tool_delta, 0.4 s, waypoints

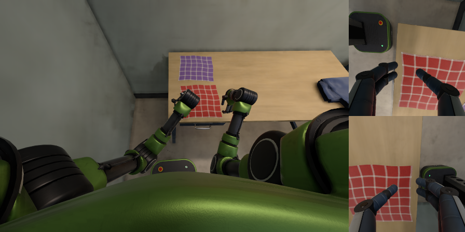R 326 718 400, 0 100 -1, 11 -1 -99, 38, tips 0 -28 146, 12 27 146, -12 27 147. L 68 720 388, 0 100 0, -4 0 100, 38, tips 0 28 146, 12 -27 147, -12 -27 147. Base. Camera 1661, 0 91 42, 100 0 0

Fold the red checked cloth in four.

R499491553501500502501t500500500i500500500m500500500 L496510551500501496500t500500500i500500500m500500500 B500500500
